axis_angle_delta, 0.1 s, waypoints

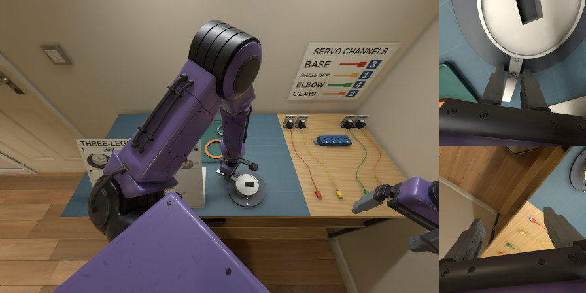R 398 -148 1116, 0 0 -100, 0 100 0, 94. L 387 251 829, -1 0 -100, -99 -17 1, 28. Base. Head 43 52. Camera 106 51 1478, 45 42 -79, 68 -73 0

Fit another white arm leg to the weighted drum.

right position: 0.0 0.0 0.0
left position: 2.6 1.4 5.6; rotation: 0.00 0.00 1.00 7.6
base: 0.0 0.0 0.0
head: -0.8 0.1
